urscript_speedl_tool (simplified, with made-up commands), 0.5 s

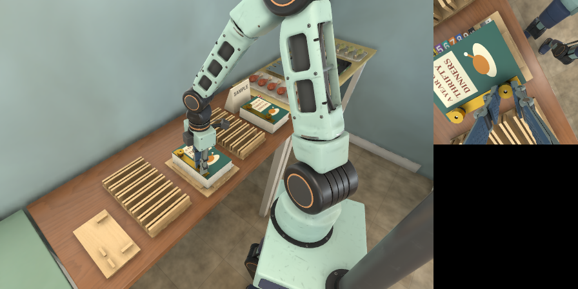R -39 655 576, 0 100 0, 55 0 -84, 24. Base. Camera 744, 2 69 72, 100 -2 0

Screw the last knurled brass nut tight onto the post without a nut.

speedl(in_tool([0.002, 0.000, 0.000, 0.00, 0.00, 2.07]), a=5)
rq_move(255)
set_base([0.000, 0.000, 0.000])
